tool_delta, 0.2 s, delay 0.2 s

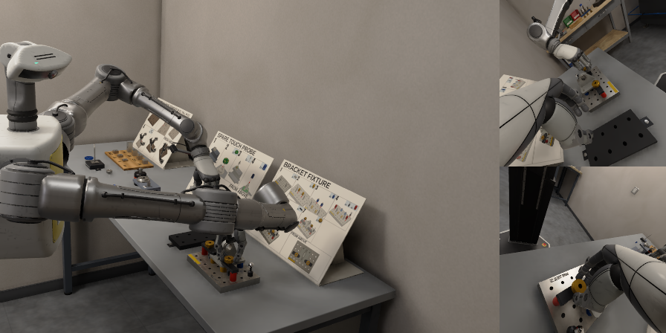R -5 733 1393, 1 100 -2, -91 1 41, 21, tips 15 31 134, 26 70 135, 7 68 135, -11 47 60. L -108 662 1649, 0 100 0, -56 0 83, 36, tips 14 -25 134, 26 -76 135, 7 -77 135, -11 -43 71. Base. Camera 815, 2 31 95, 100 -7 0

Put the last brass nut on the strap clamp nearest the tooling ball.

R502499501498499599485t501516496i498491497m500494498r500500500 L500500500500500500499t500500499i500500500r500500500 B500500500
